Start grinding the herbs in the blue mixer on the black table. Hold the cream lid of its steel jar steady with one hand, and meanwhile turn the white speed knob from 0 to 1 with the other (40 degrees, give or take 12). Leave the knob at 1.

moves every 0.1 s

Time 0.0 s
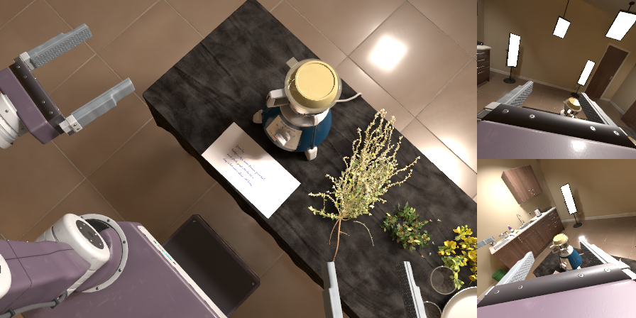C579 R550649238497529596598520497110e500593173 L455640318579513560561491421110e434593239

hold
R499503503498500499500 L504503501499502503500
R498508507495500498500 L510507501497505507500
R495516514489499495500 L519514502494509513500
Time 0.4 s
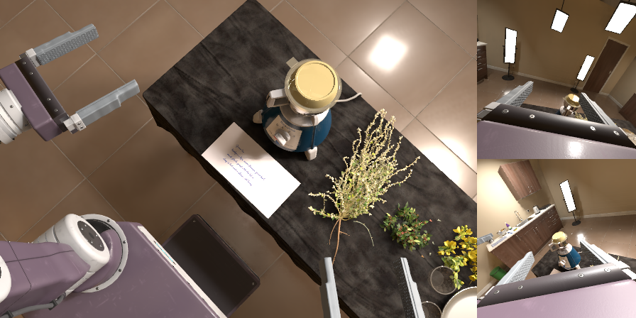C579 R549652240497534594598518496110e499593173 L458642318581520555557493418110e434593239

R493524521484499492500 L528520503492512519500
R490530526481499490500 L536523505492512521500
R488534529479500488496 L540523506494511519500
R488536530480501486500 L543522505495509516500
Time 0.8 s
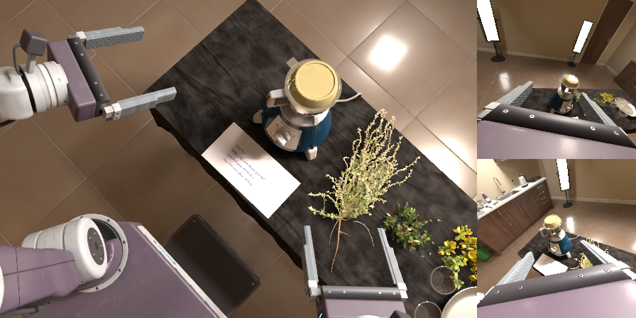C579 R545665251503558581600502495106e494593173 L473652320579548538543499410110e433593238

R488536530482501485481 L545521504496508512500
R487537530483501485500 L546520504497507509500
R486540529484502484485 L547519504497505506500
R485541530486502483500 L548518504498504504500
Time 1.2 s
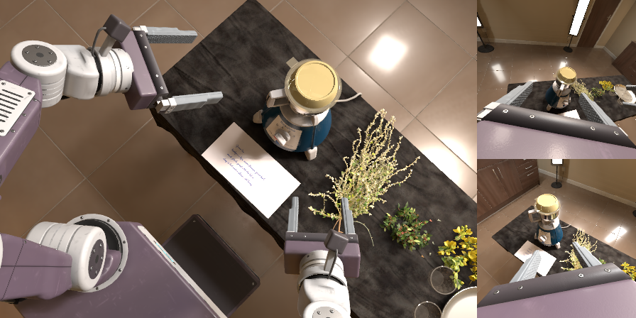C579 R540682264520574564598478495076e498593176 L493661322576559528535499406110e432593245

R484541530488502483485 L548517504499504502500
R482542530490501482500 L547516504499504501500
R481543530491500481485 L547517505499503501500
R480544532493500481500 L547517505499502500500
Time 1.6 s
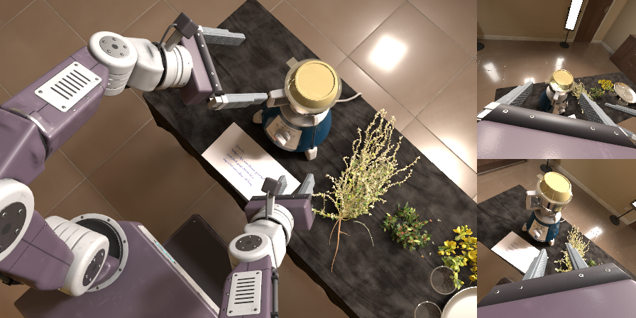C579 R533700277541575552588453499046e501598199 L513668324575562523530499405110e438594256

R480547533495499481485 L546517504499501500500
R481549533497498482500 L545517503500501500500
R482550533498497484497 L543518502501501500500
R486547531499497486500 L538517502501500501500
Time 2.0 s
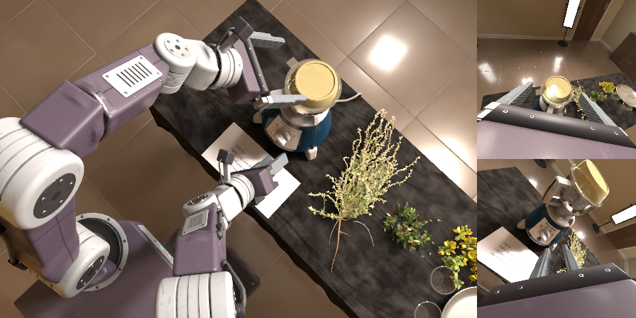C579 R526721292557566549574433504028e491616226 L532676325575563521529499404110e448599265

R490543527500496489500 L533516501501500501500
R493533521500496492500 L524512500
R496522515501497495500 L515508500501500500500
R498511508501498498500 L508504500
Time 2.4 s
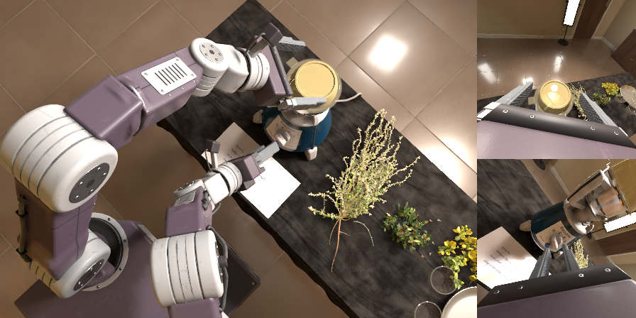C579 R524733301562560551566425507028e486634238 L541681326574564522529500404110e455603270

hold
R500500499500499500500
hold
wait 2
R500499499 L500499498
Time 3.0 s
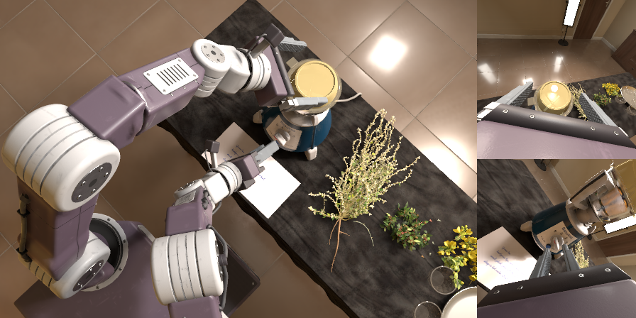C579 R524734301562560551566425507028e486636238 L541682326574563522529500404110e456603270

L500498497
R500498498
hold
hold
R501500499 L501500499
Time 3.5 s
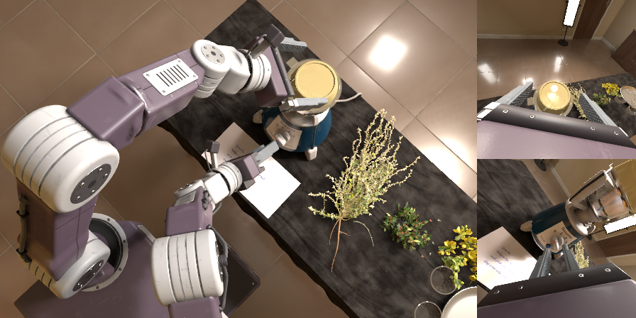C579 R524734301562560552566425507028e486635238 L541681326574563522529500404110e456603270

R503504502501501499500 L504505500
R507509506502501498500 L507512500
R510512509503502498500 L509516501
R512512509503502498500 L511518502
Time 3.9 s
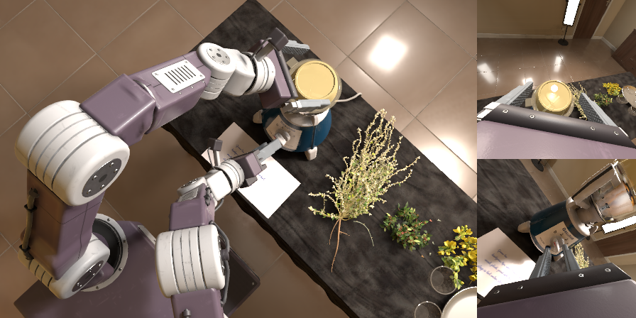C579 R526737303564557552565424505028e486641241 L544686326574564522529500404110e459606272

R512510508502502498500 L510516502
R510507507502501498500 L508513501
R506504504 L505508500
R503502502501500500480 L503505499500499500480
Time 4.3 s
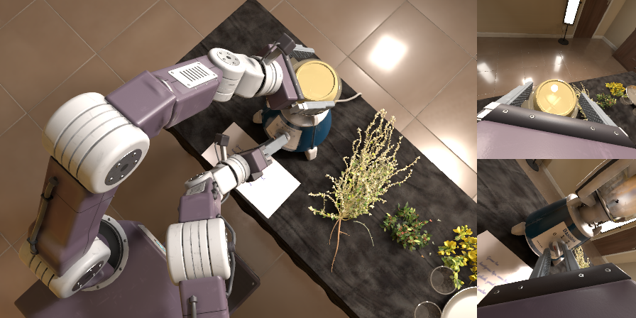C579 R530741307566554552563422502028e488647243 L548692328574564522529500404110e463609275

R502501500 L502502498
hold
R501500499
hold
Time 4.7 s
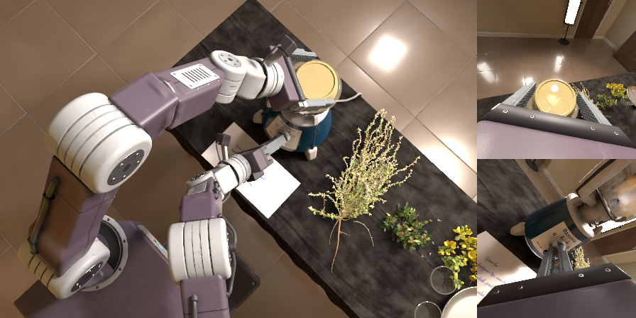C579 R531741307566554552563422501012e489648243 L548693327574564523529500404096e464610275

hold
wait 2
R500500500501500501500 L500501499
R500500500502501504500 L501502499
R500500499506503509500
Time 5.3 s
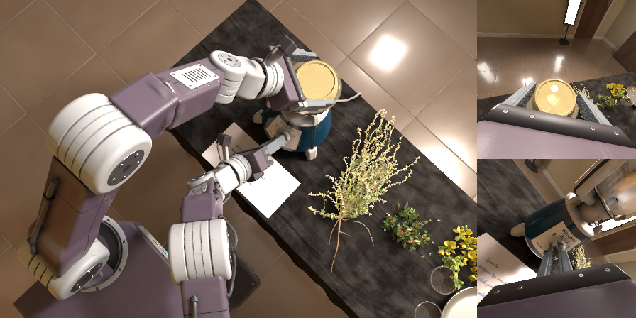C579 R531741307565555552565424498012e489648243 L548693327574563523529500404096e464610276

R500500500510504515500 L501503499
R500500500513506519500
R500500500515507521500
R500500500515507521500
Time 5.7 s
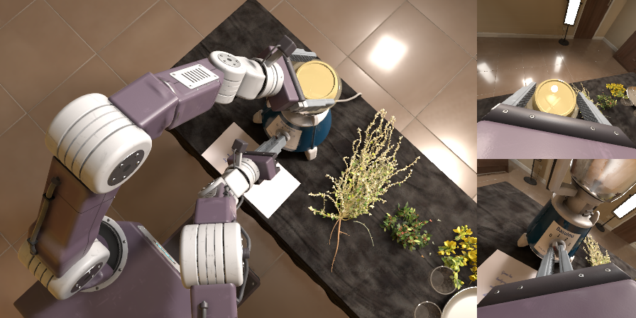C579 R531742307554560559582447478012e494643242 L548693327574563523529500404096e464610276

R500500500514507521500
R501500500512506517500
R501500500509504512500
R501499500505502507500
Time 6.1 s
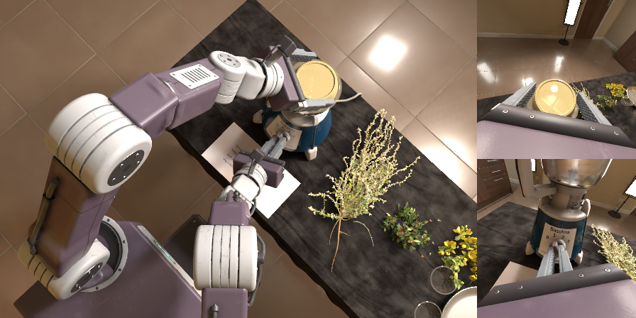C579 R531742307545561565589471465012e499641241 L548693327574563523529500404096e464610276

hold
hold
hold
R500500500500500500516
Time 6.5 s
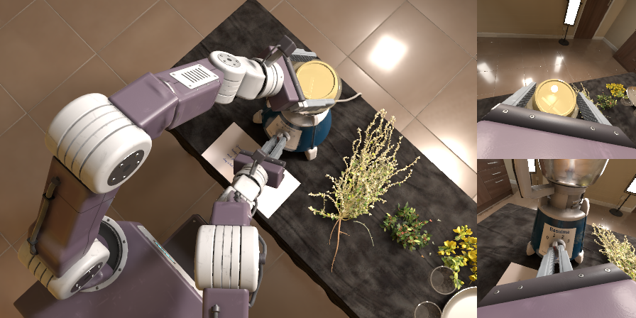C579 R531742307545561565589472465012e499640241 L548693327574563523529500404096e464610276

hold
hold
hold
R500498498 L500503499500500501514
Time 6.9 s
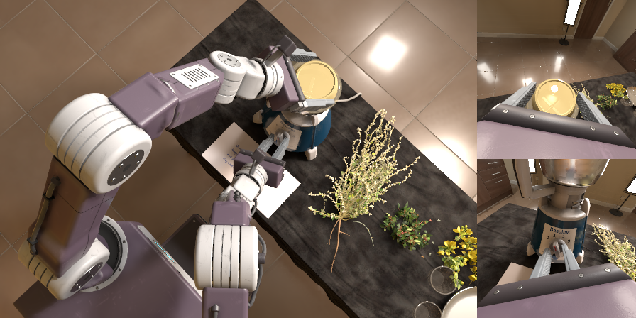C579 R530742307545561565589472465028e499641241 L548693327574563523529500404096e464610276

R498495495
R494491491
R489485485 L501500499
R485481479 L500494499
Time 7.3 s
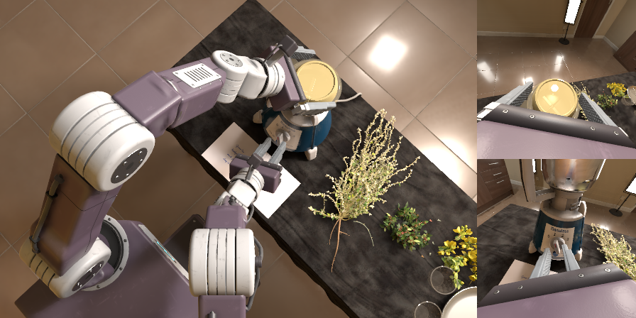C579 R527737303545561566589472465028e497636239 L549694328574564522529500404110e464610276

R484478476 L495489497
R484479476 L491484495
R487481478 L485474493
R490484481 L480466492
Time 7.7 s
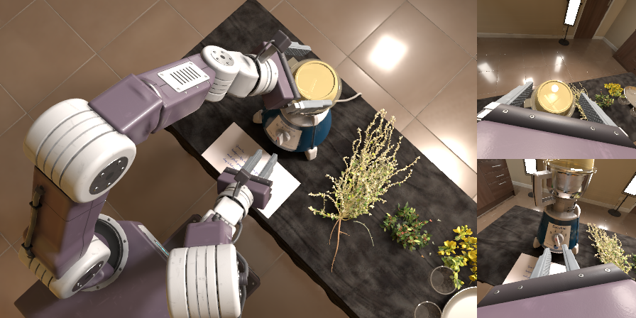C579 R521729294545561566589472465028e492627234 L544685326574564523530500404110e460606273

R494489486 L478462491
R497493491 L479464492
R498496496 L483472493
L489481495
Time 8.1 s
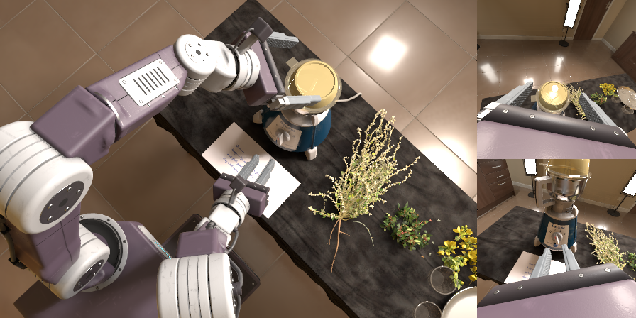C579 R519726291545561566589472465028e490623232 L536672324574563523530500405110e450599265

R500500499 L495490497
hold
L500499499
hold
